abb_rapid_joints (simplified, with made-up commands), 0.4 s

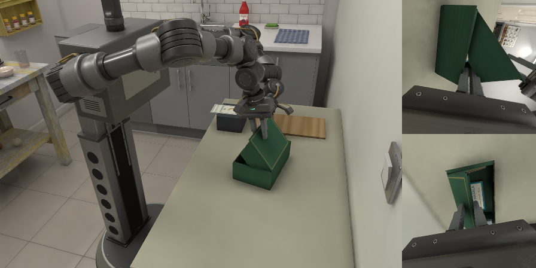R joints 112 -7 -116 81 -64 14 88, 573 19 152, 21 0 -98, -98 -1 -21, 21. L joints 78 48 -103 98 -16 26 -32, 540 130 81, 7 -89 -45, -1 -46 89, 6. Torso joints 751. Base. Camera 837 -859 734, -41 74 -53, 89 46 -5
T_ROB_R: MoveAbsJ [111.8,-6.7,-116.1,81.1,-64.4,13.8,88.4], v10, fine, tool0;
T_ROB_R: g_MoveTo 21.2;
T_ROB_L: MoveAbsJ [77.8,47.9,-103.2,97.9,-16.4,25.7,-31.7], v10, fine, tool0;
T_ROB_L: g_MoveTo 5.6;
Set_torso [750.6];
Set_base [0.0,0.0,0.0];

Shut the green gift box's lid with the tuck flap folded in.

T_ROB_R: MoveAbsJ [111.8,-6.7,-116.1,81.2,-64.3,13.8,88.3], v10, fine, tool0;
T_ROB_R: g_MoveTo 19.8;
T_ROB_L: MoveAbsJ [78.8,50.1,-103.2,98.9,-17.5,26.8,-31.8], v30, fine, tool0;
T_ROB_L: g_MoveTo 8.1;
Set_base [-0.2,0.0,0.0];
